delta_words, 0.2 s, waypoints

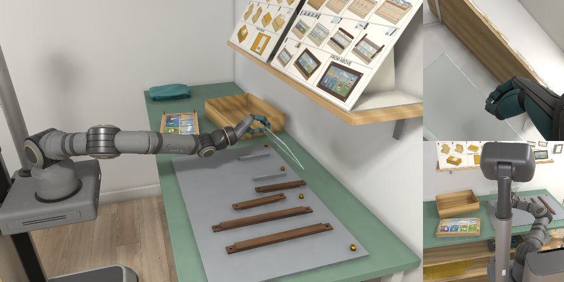R 165 470 1006, 88 40 25, 39 -92 11, 0, tips 14 36 103, 19 46 105, 3 47 105. Base. Camera 631, -1 45 89, 100 3 0

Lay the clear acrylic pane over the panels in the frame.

R up 1 tipaway 0t501508497i499492497m500497498 B500500500
